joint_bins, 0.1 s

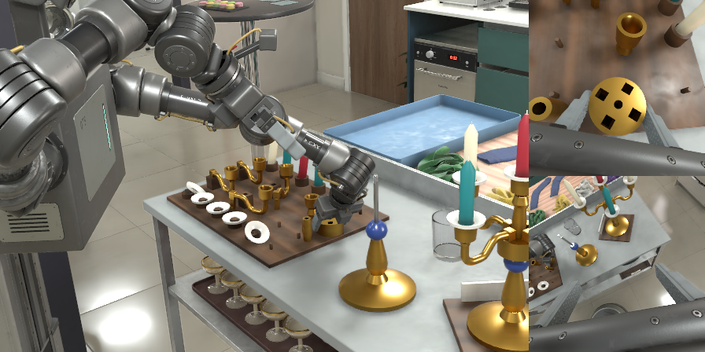R joints 146 55 -105 121 -69 18 144, 497 -277 525, 55 30 -78, 39 -92 -8, 110. L joints 78 3 -145 30 -81 19 54, 583 400 36, -23 56 -80, 92 38 0, 72. Torso joints 921. Camera 541 -1300 889, -6 92 -39, 100 4 -7

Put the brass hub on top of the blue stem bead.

128 128 128 128 128 128 128 255 136 134 138 144 124 118 133 152 128
